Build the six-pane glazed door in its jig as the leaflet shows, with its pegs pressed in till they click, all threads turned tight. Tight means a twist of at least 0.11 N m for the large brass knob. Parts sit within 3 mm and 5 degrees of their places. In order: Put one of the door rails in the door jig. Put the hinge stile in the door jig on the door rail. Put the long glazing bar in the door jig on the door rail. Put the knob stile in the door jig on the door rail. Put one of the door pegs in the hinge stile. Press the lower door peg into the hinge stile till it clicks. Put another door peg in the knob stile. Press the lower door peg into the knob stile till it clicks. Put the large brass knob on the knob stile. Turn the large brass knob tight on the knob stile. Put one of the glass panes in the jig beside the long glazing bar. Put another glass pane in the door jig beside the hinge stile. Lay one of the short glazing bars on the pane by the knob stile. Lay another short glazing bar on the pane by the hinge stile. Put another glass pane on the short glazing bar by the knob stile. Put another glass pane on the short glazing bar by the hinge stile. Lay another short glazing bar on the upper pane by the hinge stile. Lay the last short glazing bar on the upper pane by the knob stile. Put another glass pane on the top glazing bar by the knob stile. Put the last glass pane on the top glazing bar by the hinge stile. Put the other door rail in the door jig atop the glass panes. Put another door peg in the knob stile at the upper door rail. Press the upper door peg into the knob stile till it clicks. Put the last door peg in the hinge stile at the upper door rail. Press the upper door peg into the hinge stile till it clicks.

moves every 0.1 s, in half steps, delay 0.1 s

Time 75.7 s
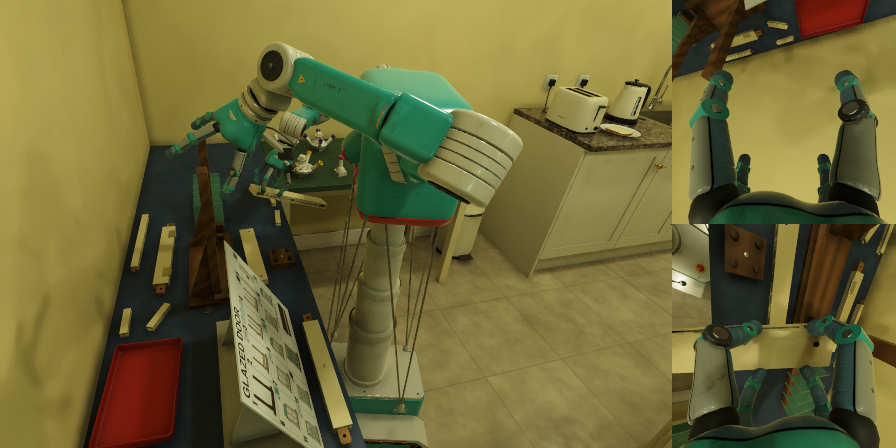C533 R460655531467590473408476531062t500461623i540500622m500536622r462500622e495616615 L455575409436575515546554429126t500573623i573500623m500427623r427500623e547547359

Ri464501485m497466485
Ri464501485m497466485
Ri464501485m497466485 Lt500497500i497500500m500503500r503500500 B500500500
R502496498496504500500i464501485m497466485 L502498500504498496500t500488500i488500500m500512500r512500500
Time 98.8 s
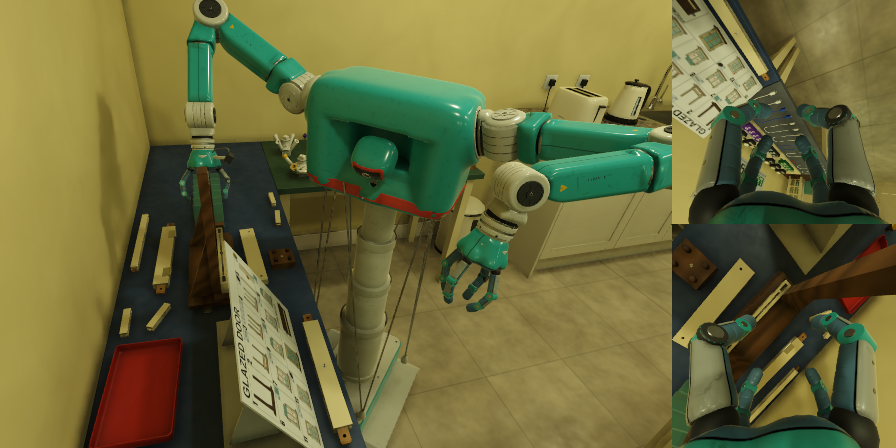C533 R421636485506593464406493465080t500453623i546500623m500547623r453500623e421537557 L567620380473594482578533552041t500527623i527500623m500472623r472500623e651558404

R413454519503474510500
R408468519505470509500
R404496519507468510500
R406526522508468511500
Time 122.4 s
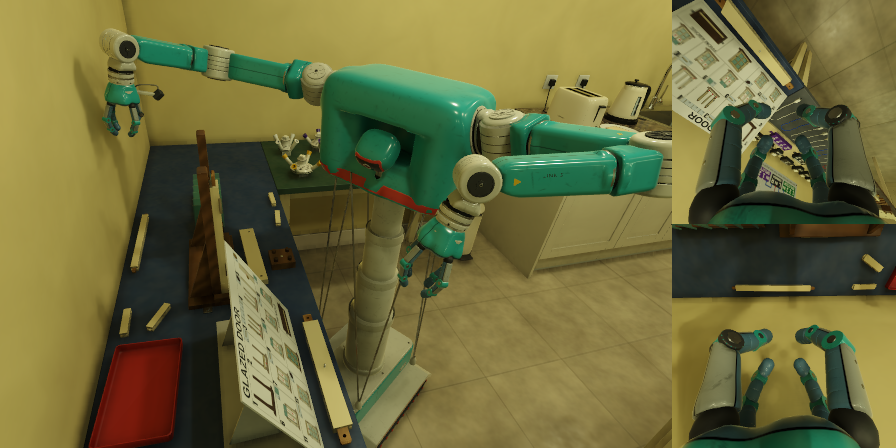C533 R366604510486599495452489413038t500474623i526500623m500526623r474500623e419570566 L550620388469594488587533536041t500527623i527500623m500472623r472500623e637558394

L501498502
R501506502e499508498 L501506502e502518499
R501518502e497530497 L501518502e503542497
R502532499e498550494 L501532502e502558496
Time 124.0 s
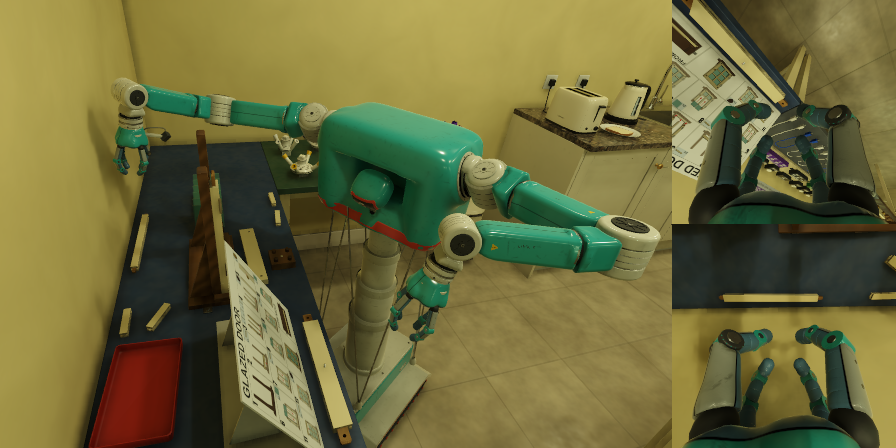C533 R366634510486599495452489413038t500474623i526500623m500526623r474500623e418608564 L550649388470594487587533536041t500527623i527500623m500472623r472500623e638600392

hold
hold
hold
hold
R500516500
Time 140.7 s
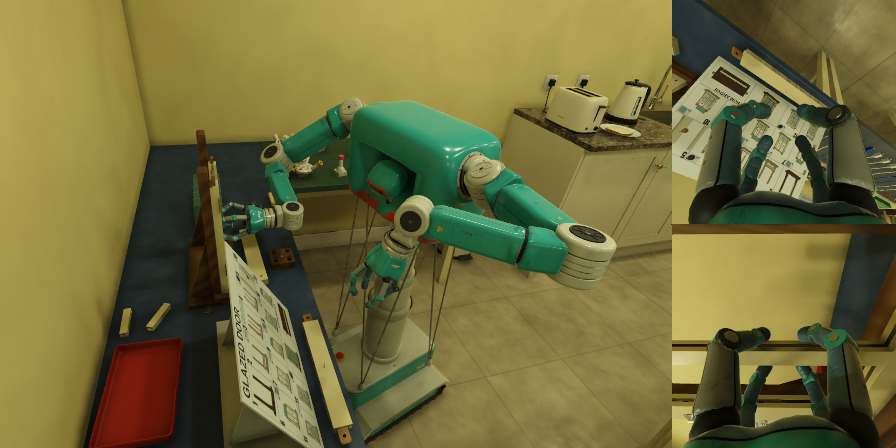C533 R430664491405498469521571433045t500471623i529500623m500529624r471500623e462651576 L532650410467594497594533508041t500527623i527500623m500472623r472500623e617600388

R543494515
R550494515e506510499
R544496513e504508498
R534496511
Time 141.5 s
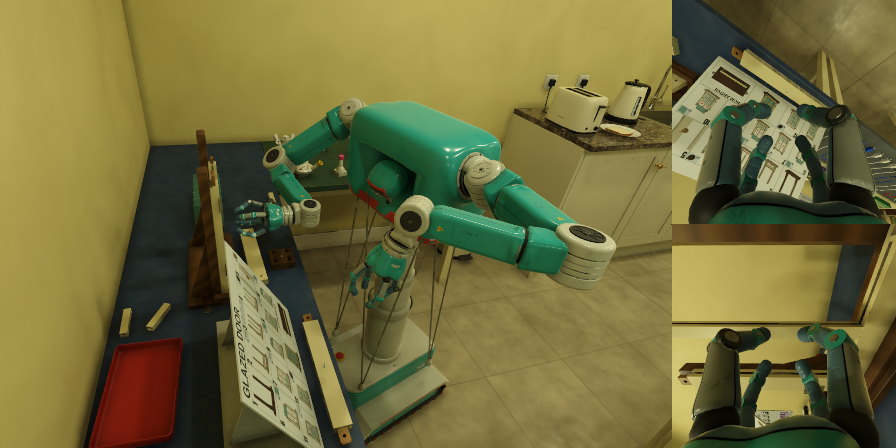C533 R443663495405498469521571433044t500471623i529500623m500529623r471500623e464654576 L532650410467594497594533508041t500527623i527500623m500472623r472500623e617601388

hold
R500498500501498496500 L500498500499504497500t500505500i505500500m500495500r496500500
R501498503503496488500 L498502496499508494500t500513500i513500500m500487500r487500500
R501502510506494480500 L492514487498514492500t500518500i519500500m500482500r482500500
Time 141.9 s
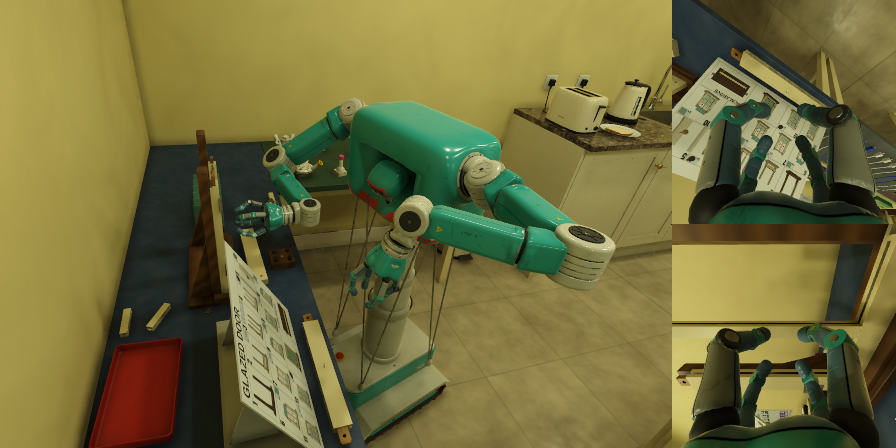C533 R443663495405503468525571434044t500471623i529500623m500529623r471500623e463653577 L531650409469595497595531506050t500532623i531500623m500468624r469500624e616601387

R500506517508492474500 L483528479498520489500
R500512524511490469500 L471546468498526484500
R499516533513490466500 L461560457497530483500
R499520540512490465500 L456570454497530483500
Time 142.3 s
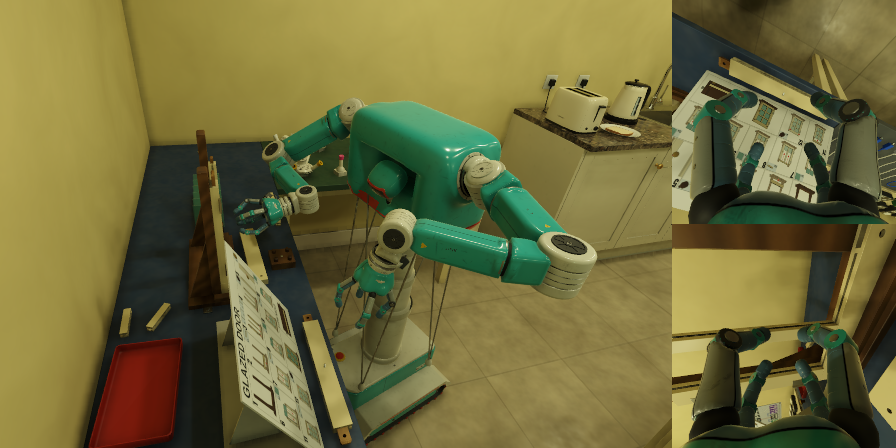C533 R443666499410523463542569441044t500471623i529500623m500528623r471500623e462651583 L527658404477597501597523491077t500546623i546500623m500455624r455500624e610605387

R500520543511490466500 L458574455497530483500t500501500
R501520549512490465500 L461576457496530485500
R501518552512490465500 L466578460496530485500
R503514553513492466500 L477570470496528485500
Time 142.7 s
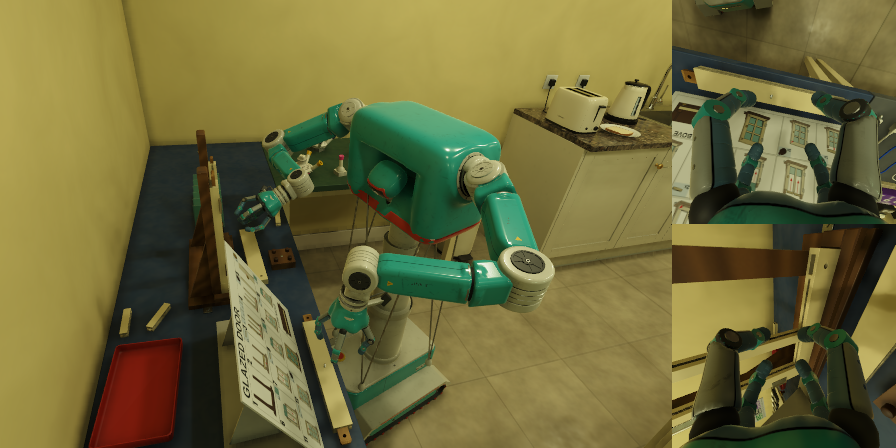C533 R443672508422549460563559450044t500471623i529500623m500528623r471500623e460646596 L518675394490599502594511468079t500547623i547500623m500454623r454500623e597615387

R504512555513492466500 L485560480496524488500
R505508557513492466500 L492542490497518491500
R505504557513492463500 L498526496497512493500
R506500552513492463500 L501510498
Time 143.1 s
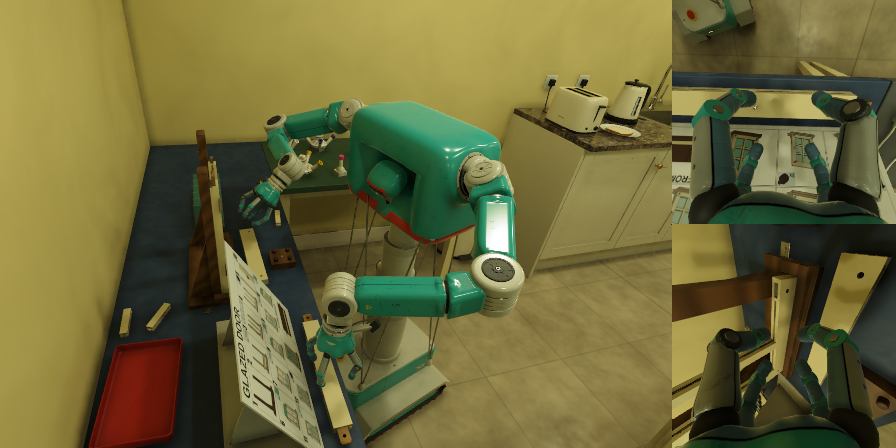C533 R444675520440570462579545459044t500471623i529500623m500528623r471500623e459635610 L515687390499600501588501453079t500547623i547500623m500454623r454500623e587622390

R508496549513492466500 L500502500
R507494543513492466500
R506492538512494465500
R504494529512494465500
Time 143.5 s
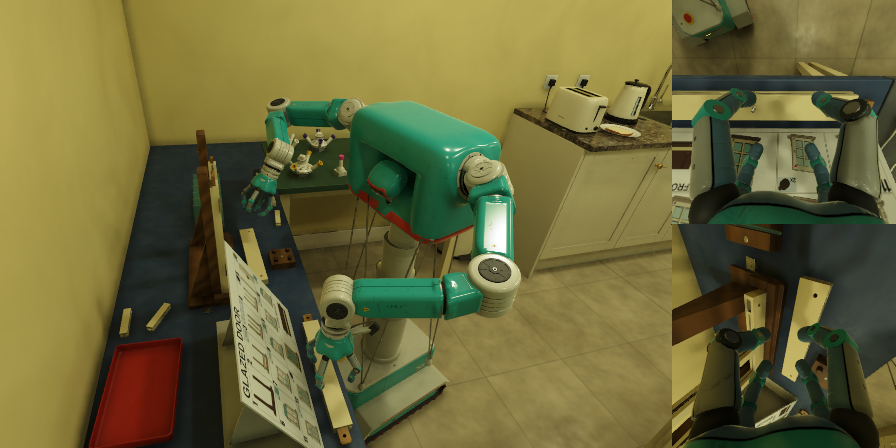C533 R446675530463587466591526468044t500471623i529500623m500528623r471500623e460622619 L514688390500600501588501452079t500547623i547500623m500454623r454500623e586623390

R504494519511494469500
R502494511508496477500
R502496504506498484500
hold
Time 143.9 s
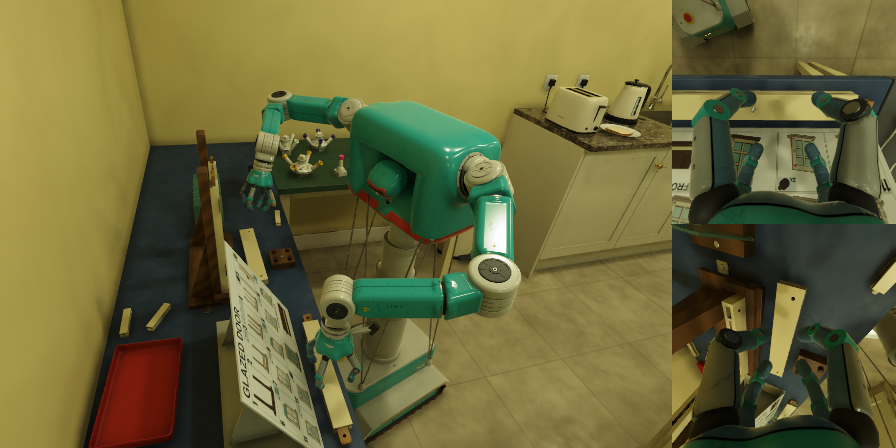C533 R447674534483594471596509472044t500471623i529500623m500528623r471500623e460616621 L514688390500600501588501452079t500547623i547500623m500454623r454500623e586623390

R503498502
hold
hold
hold
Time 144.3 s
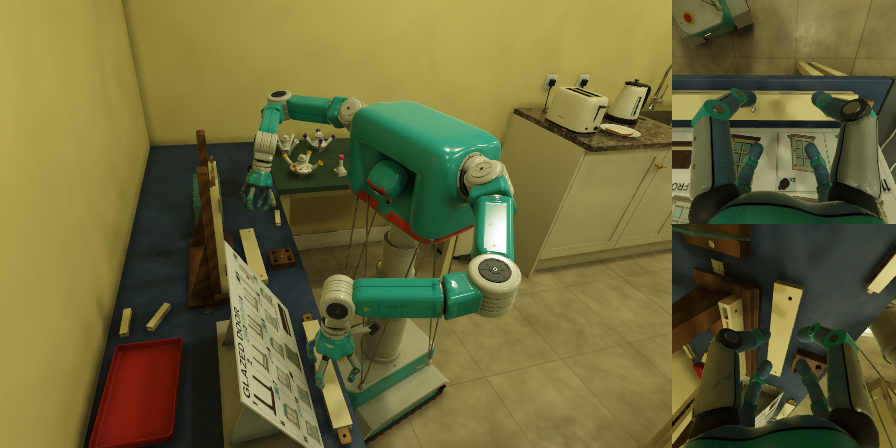C533 R447674534484595472596508472044t500471623i529500623m500528623r471500623e460615621 L514688390500600501588501452079t500547623i547500623m500454623r454500623e586623390

L502508501
L502522501
L500536500
L500542500500502500500
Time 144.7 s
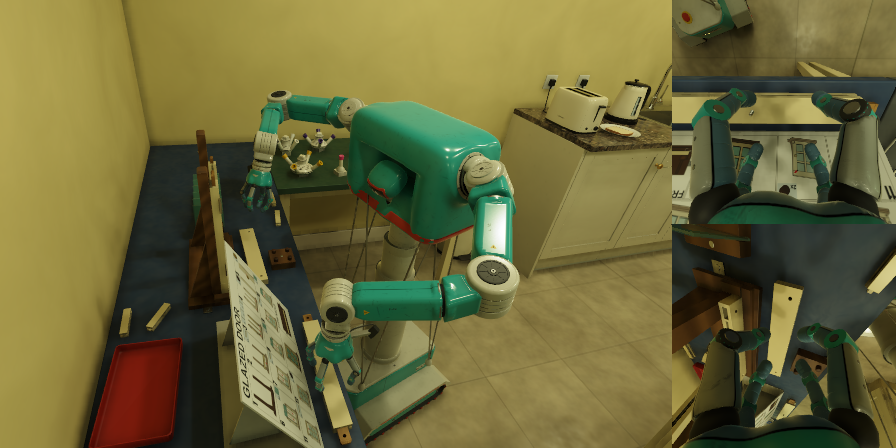C533 R447674534484595472596508472044t500471623i529500623m500528623r471500623e460616621 L514691389500600501588501452079t500547623i547500623m500454623r454500623e586624391

L499540502
L500534500
L502528501e497510505
L502522501e495508504
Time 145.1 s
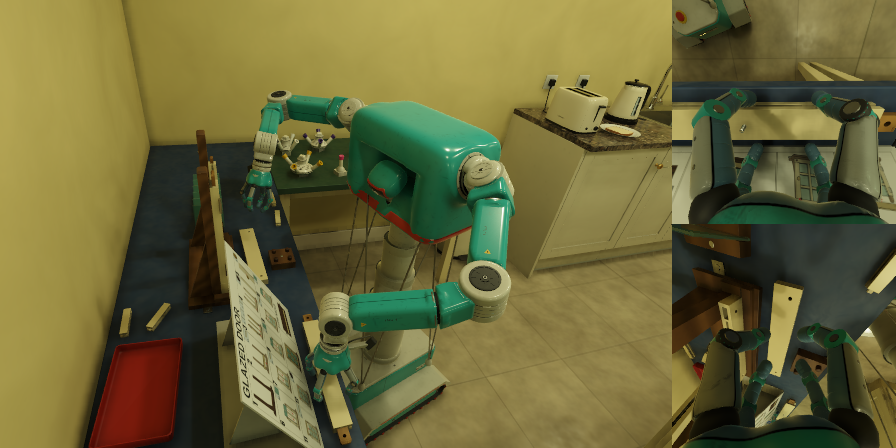C533 R447674534484595472596508472044t500471623i529500623m500528623r471500623e460615621 L514701389500600501588501452079t500547623i547500623m500454623r454500623e584629392

L502510501e499504502
L502504501
hold
Lt500496500i496500500m500504500r504500500
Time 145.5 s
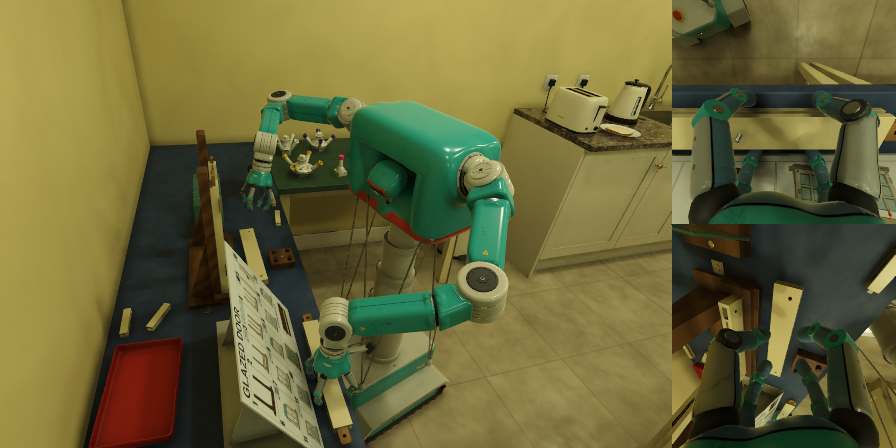C533 R447674534484595472596508472044t500471623i529500623m500528623r471500623e460616621 L514703389500600501588501452079t500547623i547500623m500454623r454500623e584629393

Lt500495500i495500500m500505500r505500500
Lt500495500
Lt500495500i495500500m500505500r505500500
Lt500495500i495500500m500505500r505500500
Lt500495500i495500500m500505500r505500500
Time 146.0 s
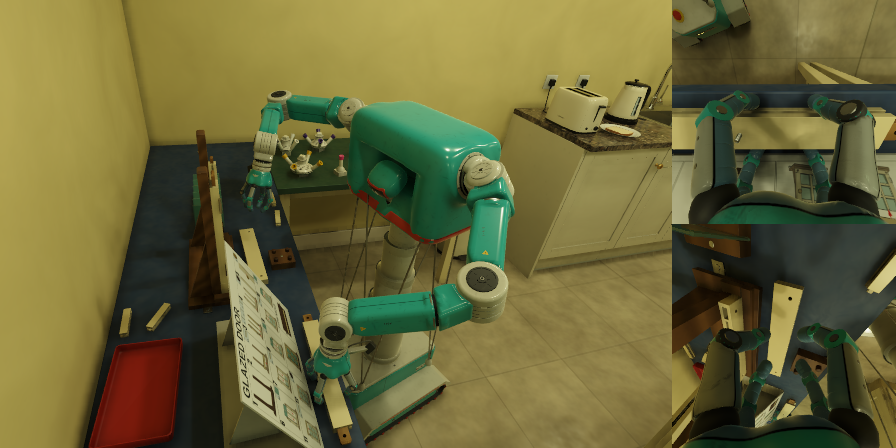C533 R447674534484595472596508472044t500471623i529500623m500528623r471500623e460616621 L514703389500600501588501452067t500541623i541500623m500459623r459500624e584629393

Lt500495500i495500500m500505500r505500500
Lt500495500i495500500m500502500r506500500
Lt500500499i495500500m500500499r501500500
Lt500498499i498500499m500503499r503500499
Lt500488497i484500496m500519495r518500495
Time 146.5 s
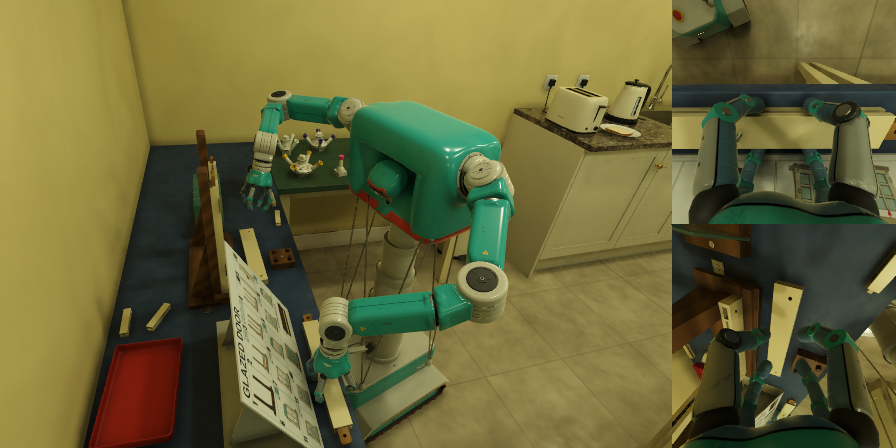C533 R447674534484595472596508472044t500471623i529500623m500528623r471500623e460616621 L514703389500600501588501452061t500537623i536500623m500462623r463500624e584629393

Lt500477493i470500488m500533488r532500487
L500494500t500471488i462500481m500540481r540500480
L500482500r538500481
L500468500m500537482
L502454501
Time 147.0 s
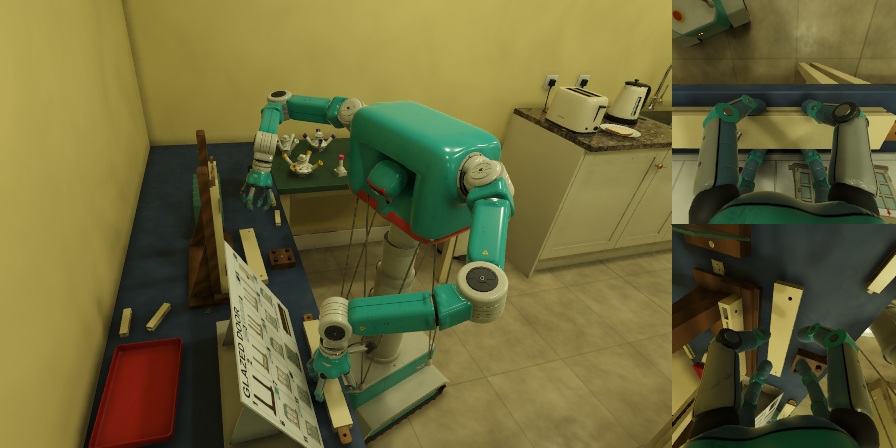C533 R447674534484595472596508472044t500471623i529500623m500528623r471500623e460616621 L514701389500600501588501452054t500534622i534500623m500466623r466500623e584628392

L502448501
L502452501
L500462500
L500478500
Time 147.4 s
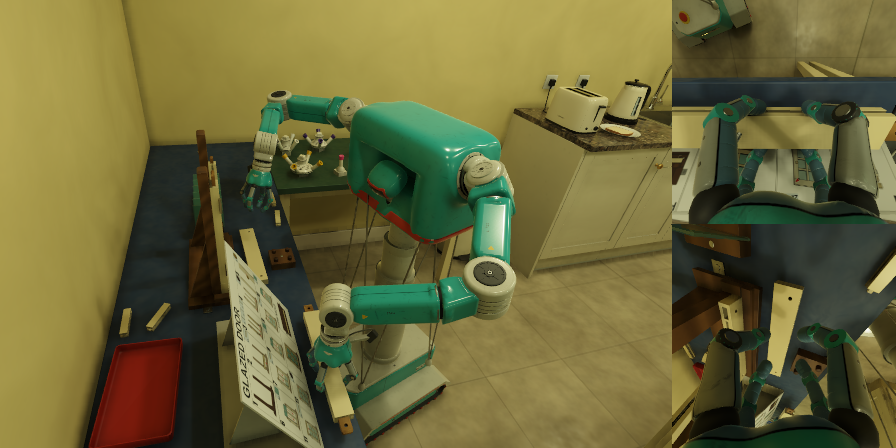C533 R447674534484595472596508472044t500471623i529500623m500528623r471500623e460615621 L514692389500600501587501452054t500534622i534500623m500466623r466500623e585625391

hold
hold
L502484504495502504500
L503468507491506506500
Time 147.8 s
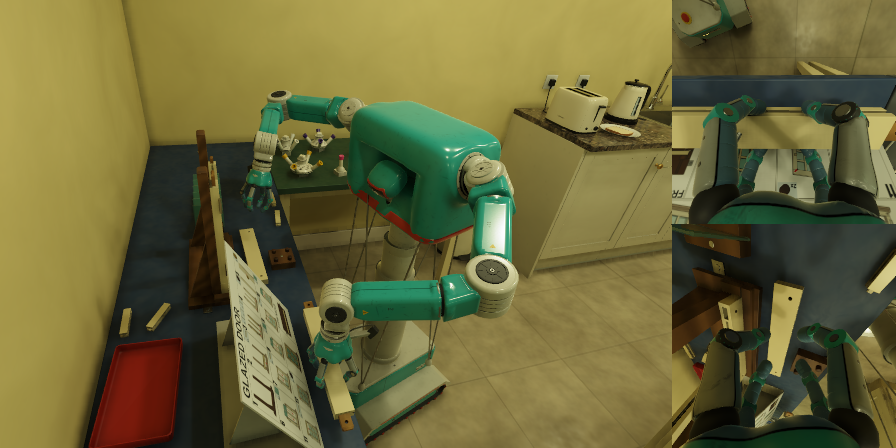C533 R447674534484595472596508472044t500471623i529500623m500528623r471500623e460616621 L514690389500600501588501452054t500534622i534500623m500466623r466500623e585623391

L502450511484510509500
L500440517478514512500
L499428526474516514500
L498420535471518514500
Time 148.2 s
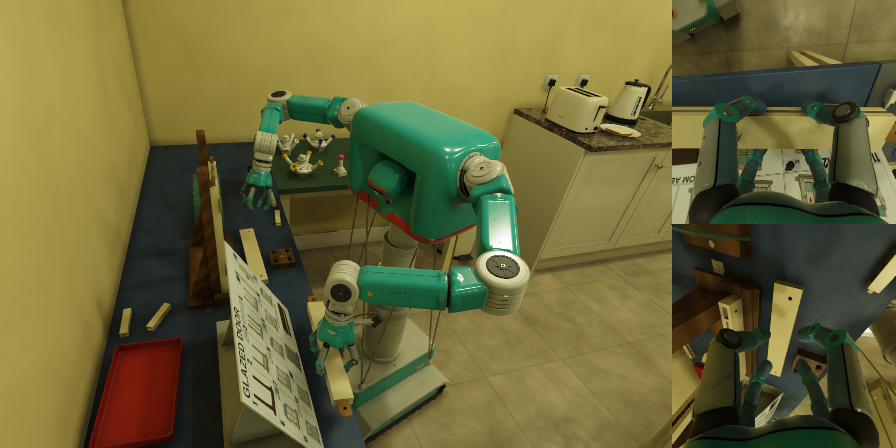C533 R447674534484595472596508472044t500471623i529500623m500528623r471500623e460616621 L514680392492599487583500444054t500534622i534500623m500466623r466500623e590617388

L497414541471520514500
L496412545472520513500e494456498
L495408550471520512500
L498406554469520513500
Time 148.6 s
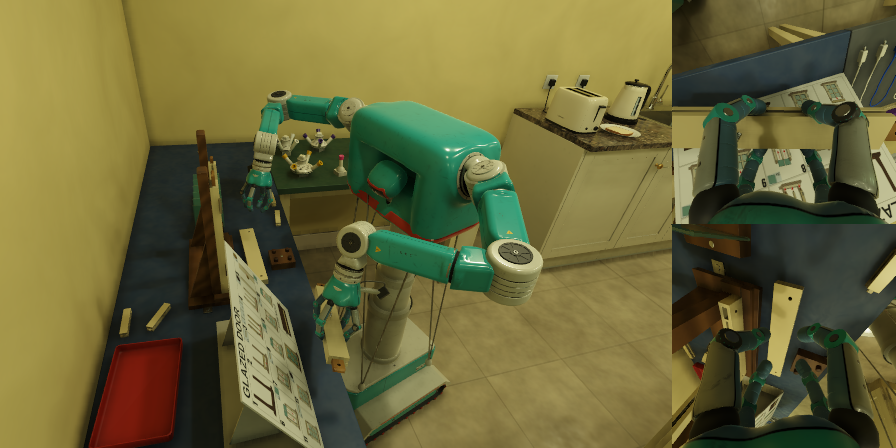C533 R447674534484595472596508472044t500471623i529500623m500528623r471500623e460615621 L513664399480593470576495435054t500534622i534500623m500466623r466500623e590610388

L498410554471520514500
L497416551472520513500
L499430545475518512500
L501448534475514512500
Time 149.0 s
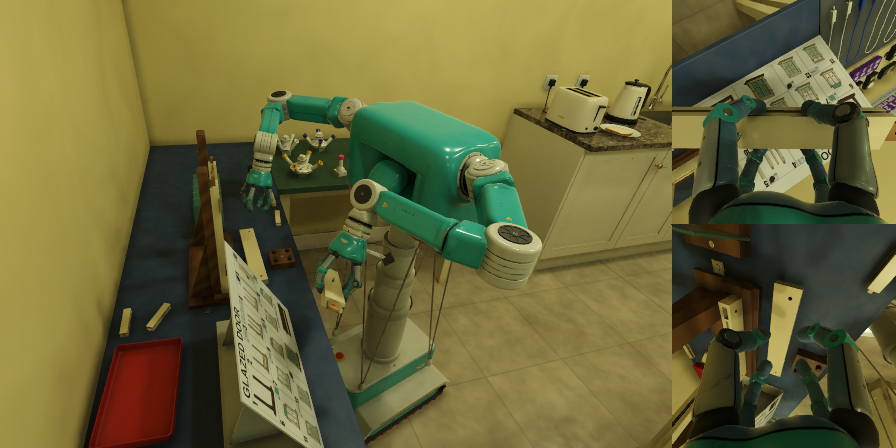C533 R447674534484595472596508472044t500471623i529500623m500528623r471500623e460615621 L512643411464580453565485425054t500534622i534500623m500466623r466500623e585601389

L501468520482510509500
L501482513488508507500
hold
hold
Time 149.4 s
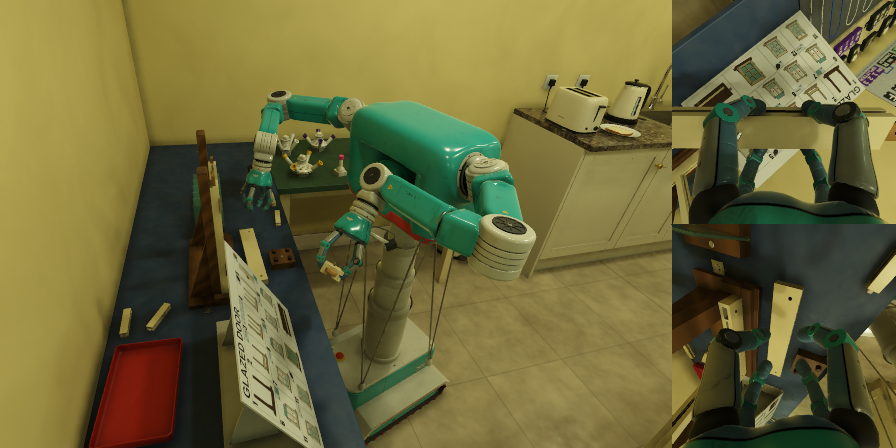C533 R447674534484595472596508472044t500471623i529500623m500528623r471500623e460615621 L512637415456572446561480423054t500534622i534500623m500466623r466500623e583599389

L502498501500500500500
hold
B500500499
B499500493
B497500482
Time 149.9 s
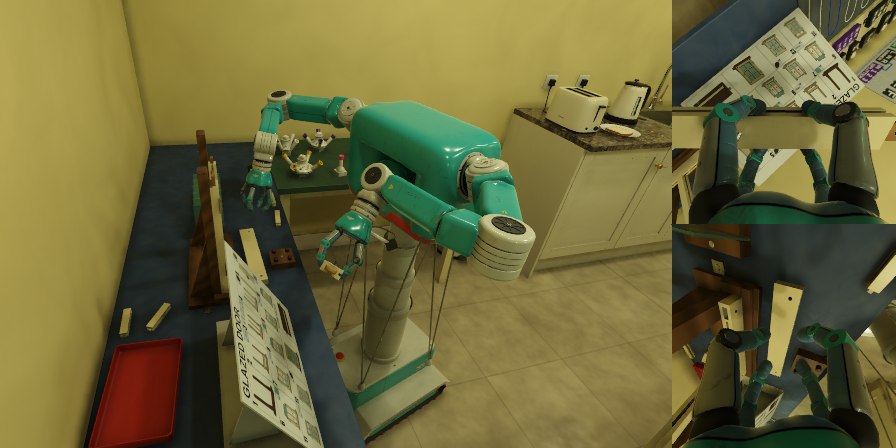C533 R447674534484595472596508472044t500471623i529500623m500528623r471500623e460615621 L512637415455571446560479423054t500534622i534500623m500466623r466500623e583599389

L502494501 B495500467
R502496504 L502494504 B494499454
R501498503 B492498444
R499500502 L497498501 B491497434
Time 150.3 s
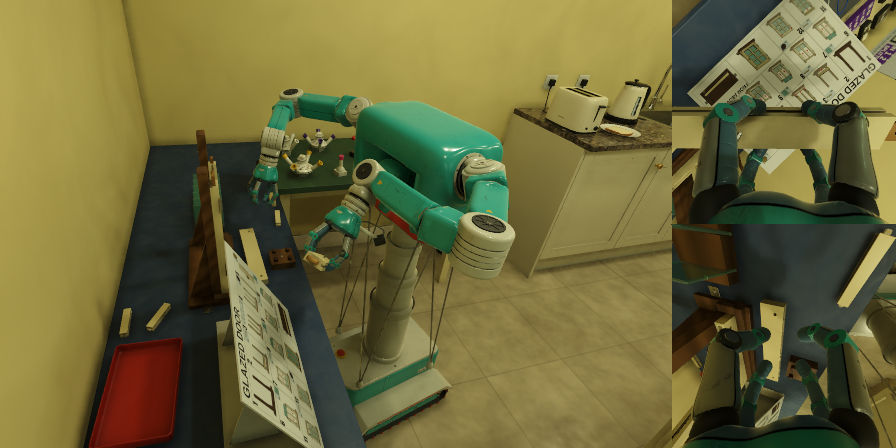C533 R451674547482595474593508463044t500471623i529500623m500528623r471500623e470615630 L503637422450571451552480417054t500534622i534500623m500466623r466500623e574599389

B490495427
R501496503 Lt500474489i463501481r537501482 B490493421
L499498502 B489491415
B489490414
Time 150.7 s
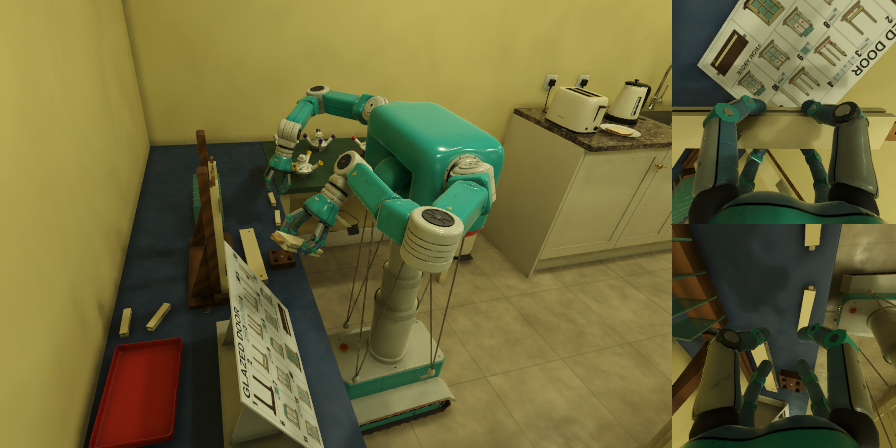C533 R463674574476595478582508444044t500471623i529500623m500528623r471500623e502615652 L486637440441571463533480408054t500534622i534500623m500466623r466500623e546599394

R502498501 B489487417
B491485422
R500498500 Li463501481r537501482 B492483429
Li463501481r537501482 B493481441
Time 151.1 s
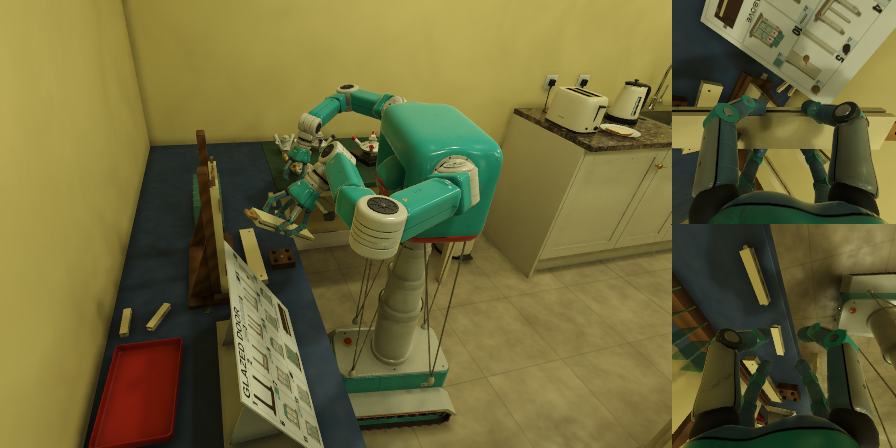C533 R477674594473595483571508429044t500471623i529500623m500528623r471500623e530615663 L475637459435571475515479403054t500534622i534500623m500466623r466500623e525600402

L502496498i463501481r537501482 B495479454
R500496498 Li463501481r537501482 B498478466
Li463501481r537501482
R498498498 L500498498i463501481r537501482
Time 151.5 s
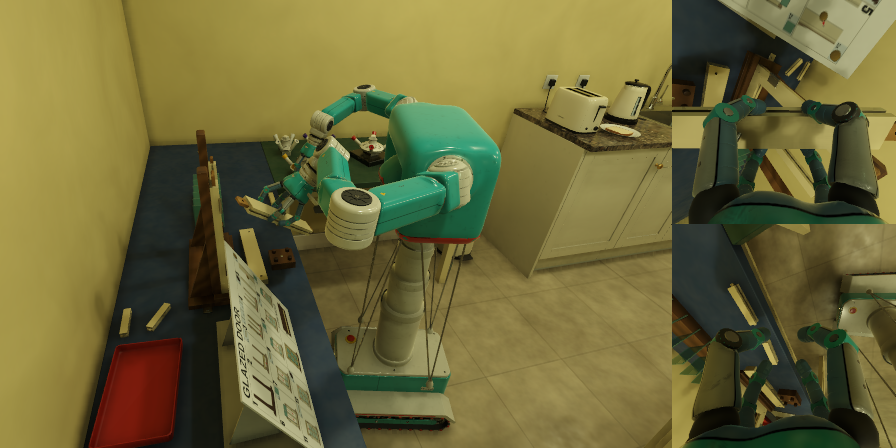C533 R484674601472595485565508424044t500471623i529500623m500528623r471500623e541615666 L472637466433571479508479402054t500534622i534500623m500466623r466500623e518599405

Li463502481r537502482
Li463502481r537502482
L504496500i463502481r537502482
Li463502481r537502482
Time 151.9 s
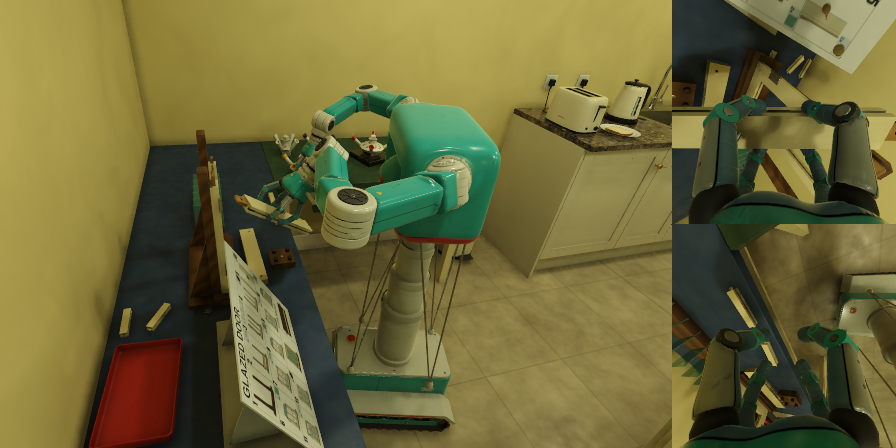C533 R485674602471595485564508424044t500471623i529500623m500528623r471500623e544615667 L472637467433571480507479402054t500534622i534500623m500466623r466500623e517599406

Li463502481r537502482
Li463502481r537502482
Li463502481r537502482
Li463502481r537502482
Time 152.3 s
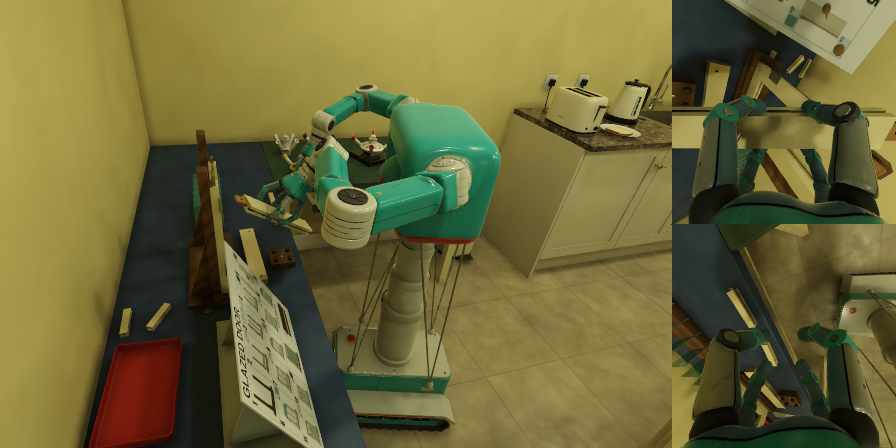C533 R485674602471595486564508424044t500471623i529500623m500528623r471500623e544615667 L472637467433571480507479402054t500534622i534500623m500466623r466500623e517599406

L502496502500502502500i463502481r537502482 B500500500
L500496506498504504500i463502481r537502482
L498492518494508510500i463502481r537502482
R498498496 L486492526490510516500i463502481m501536482r537502482
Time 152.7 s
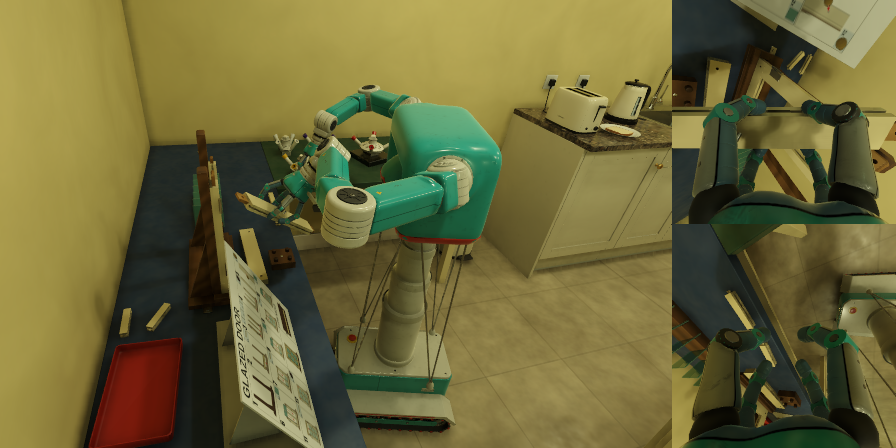C533 R487674603471595486563508423044t500471623i529500623m500528623r471500623e546615667 L472637470429568482504478403054t500534622i534500623m500466623r466500623e515600408

R492500496500498500500 L474492540486512520500i463502481m501536482r537502482
R500496498 L470486560482514524500i463502481m501536482r537502482
L462480578480516528500i463502481m501536482r537502482
R504498502500502500500 L452482590480514528500i463502481m501536482r537502482
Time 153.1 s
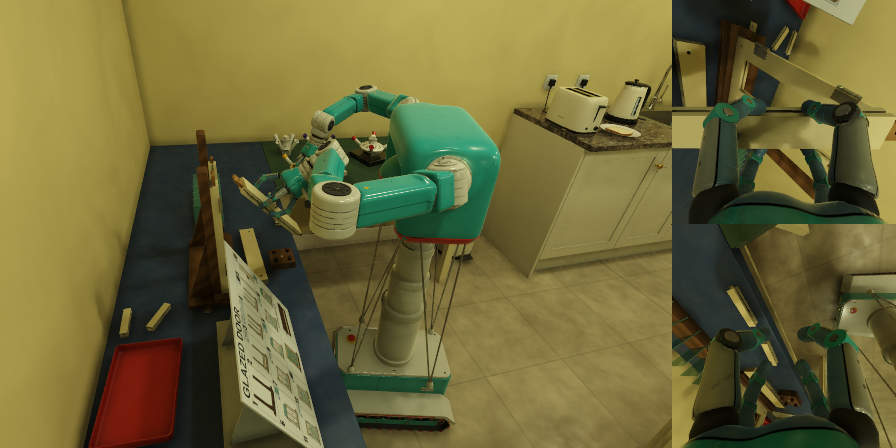C533 R485674602471595485565508424044t500471623i529500623m500528623r471500623e544616666 L464634481417552481500466406054t500534622i534500623m500466623r466500623e508601419

R502498504 L446482590480512526500i463502481m501536482r537502482
R504498504 L446480590480510524500i463502481m501536482r537502482
L446480588478508524500i463502481m501536482r537502482
L442482584478506524500i463502481m501536482r537502482
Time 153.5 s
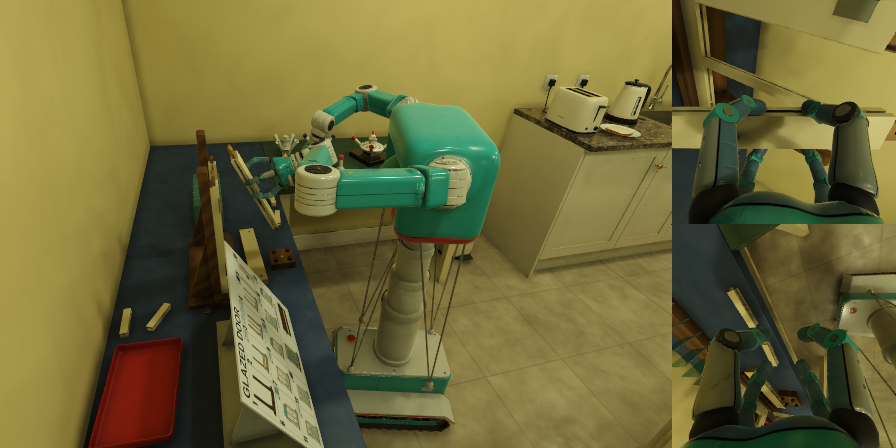C533 R485674602471595486564508424044t500471623i529500623m500528623r471500623e544615667 L453631498409536481500453412054t500534622i534500623m500466623r466500623e501601434

L434484578476502524500i463502481m501536482r537502482e486490598
L428486572476498522500i463502481m501536482r537502482
L426488562474496522500i463502481m501536482r537502482
L428500546476496518500i463502481m501536482r537502482
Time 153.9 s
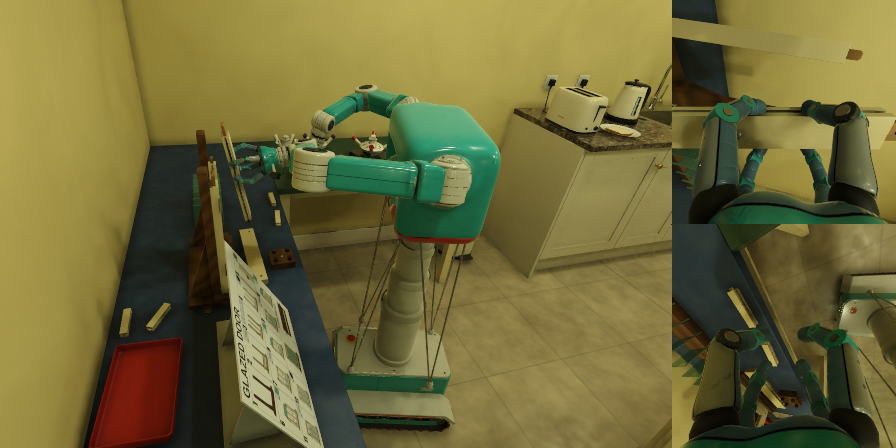C533 R485674602471595486564508424044t500471623i529500623m500528623r471500623e544615667 L435628516404513475511437423054t500534622i534500623m500466623r466500623e498600461

L436506528480494514500i463502481m501536482r537502482
L456508510484494510500i463502481m501536482r537502482
L476506500490496506500i463502481m501536482r537502482
L490504496i463502481m501536482r537502482
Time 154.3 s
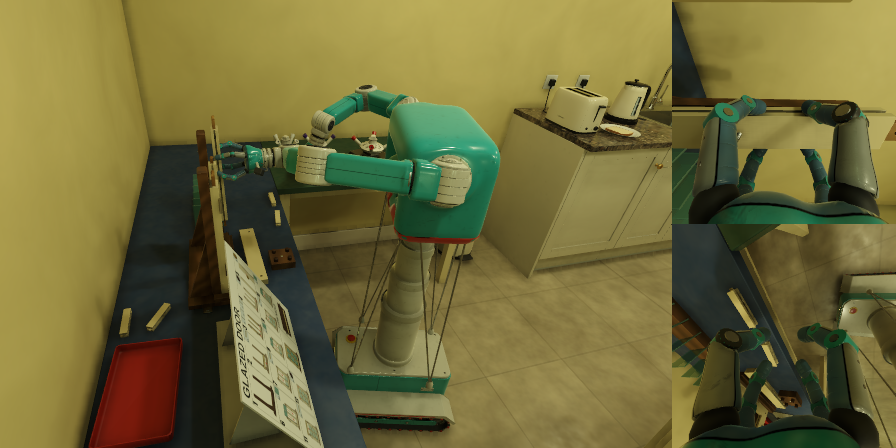C533 R485674602471595486564508424044t500471623i529500623m500528623r471500623e544615667 L425630519405502470520429432054t500534622i534500623m500466623r466500623e499605471

Li463502481m501536482r537502482
Li463502481m501536482r537503482
Li463502481m501536482r537503482
Li463503481m501536482r537503482
Li463503481m501536482r537503482
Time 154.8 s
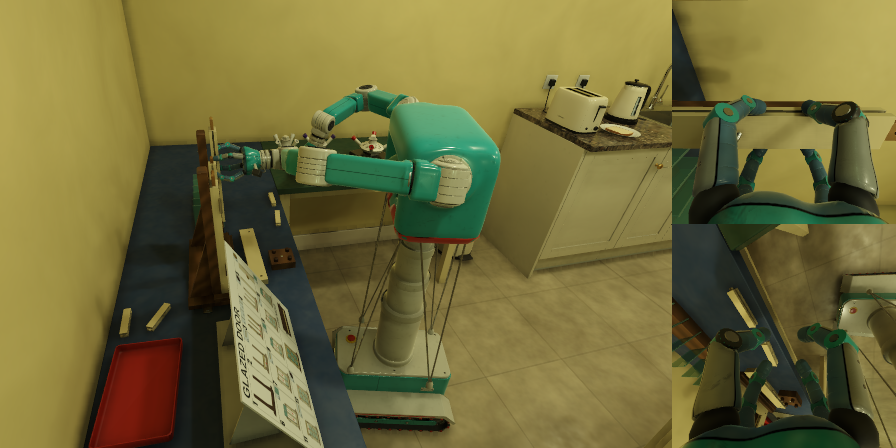C533 R485674602471595486564508424044t500471623i529500623m500528623r471500623e544615667 L424630519405502470520429432054t500534622i534500623m500466623r466500623e499605471

Li463503481m501536482r537503482
Li463503481m501536482r537503482
Li463503481m501536482r537503482
Li463503481m501536482r537503482
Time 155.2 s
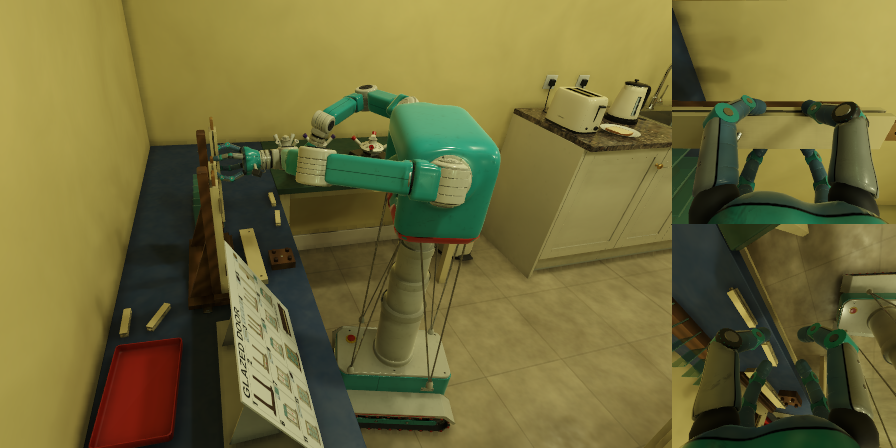C533 R485674602471595486564508424044t500471623i529500623m500528623r471500623e544615667 L424630519405502470520429432054t500534622i534500623m500466623r466500623e499605471

L498500498i463503481m501536482r537503482
L492506496i463503480m501536482r537503482
L490510496i463503480m501536482r537503482
L490510498i463503481m501536482r537503482
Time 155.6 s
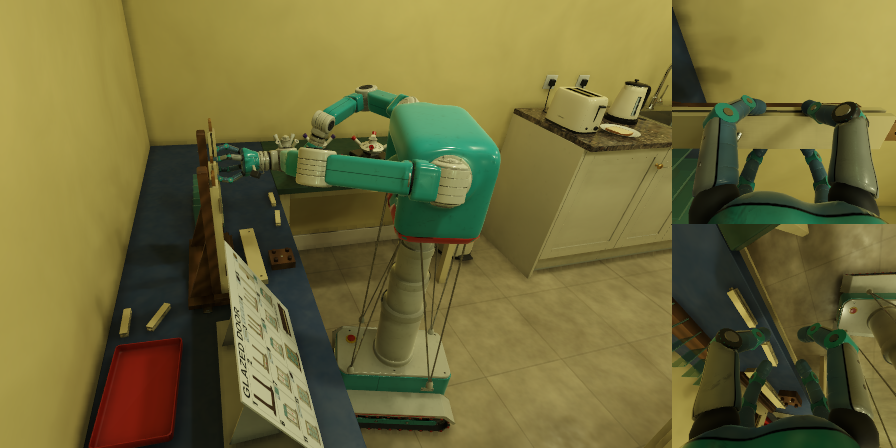C533 R485674602471595486564508424044t500471623i529500623m500528623r471500623e544615667 L423632518405502470520429432054t500534622i534500622m500466623r466500623e499606471

L496510500i463503481m501536482r537503482
L500510498i463503481m501536482r537503482
L502512498i463503481m501536482r537503482
L502510500i463503481m501536482r537503482
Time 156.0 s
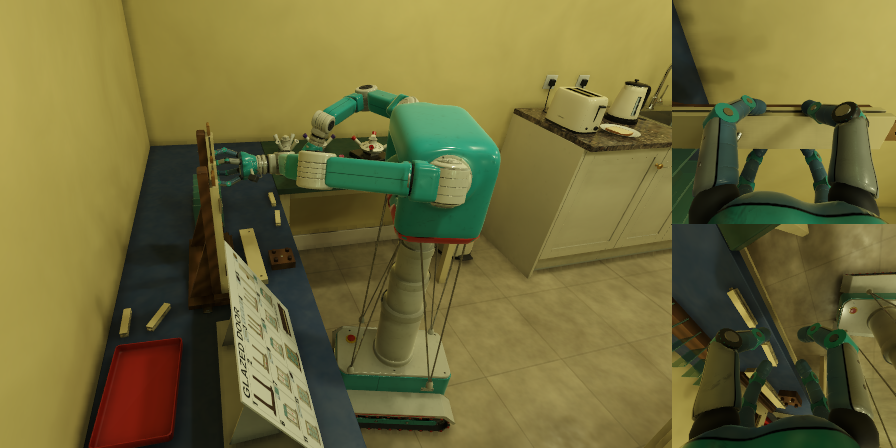C533 R485674602471595486564508424044t500471623i529500623m500528623r471500623e544615667 L422635518405502470520429432054t500534622i534500622m500466623r466500623e499608472

L502506500i463503481m501536482r537503482
Li463503480m501536482r537503482
Li463503480m501536482r537503482
Li463503480m501536482r537503482
